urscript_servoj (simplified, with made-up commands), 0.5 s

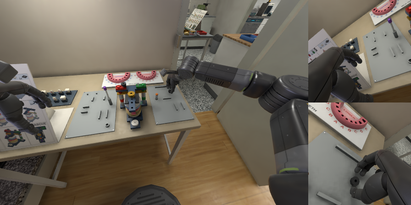R joints 107 46 -98 91 66 -62 53, 636 -230 853, 0 0 -100, 100 0 0, 32, tips 15 23 124, 24 70 126, 6 71 125, -10 40 66, -22 39 60. L joints 146 67 -100 135 89 -92 76, 394 248 1013, 1 0 -100, -99 -17 -1, 74, tips 15 -2 124, 24 -91 126, 7 -92 125, -10 -40 66, -21 -39 59. Torso joints 170. Base. Camera 170 -17 1251, 67 -16 -72, -20 -98 4
right: servoj([1.8707, 0.8010, -1.7118, 1.5933, 1.1491, -1.0805, 0.9288])
right: rq_move(169)
right: set_thumb([0.015, 0.023, 0.124])
right: set_index([0.024, 0.070, 0.126])
right: set_middle([0.006, 0.071, 0.125])
right: set_ring([-0.010, 0.040, 0.066])
right: set_little([-0.022, 0.039, 0.060])
left: servoj([2.5519, 1.1625, -1.7427, 2.3521, 1.5520, -1.6017, 1.3207])
left: rq_move(57)
left: set_thumb([0.015, -0.002, 0.124])
left: set_index([0.024, -0.091, 0.126])
left: set_middle([0.007, -0.092, 0.125])
left: set_ring([-0.010, -0.040, 0.066])
left: set_little([-0.021, -0.039, 0.059])
set_torso([0.170])
set_base([0.000, 0.000, 0.0000])

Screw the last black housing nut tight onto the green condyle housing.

right: servoj([1.8568, 0.8013, -1.7141, 1.5958, 1.1333, -1.0699, 0.9397])
right: rq_move(188)
right: set_thumb([0.015, 0.028, 0.124])
right: set_index([0.024, 0.065, 0.126])
right: set_middle([0.006, 0.067, 0.125])
set_base([0.000, 0.000, -0.0003])
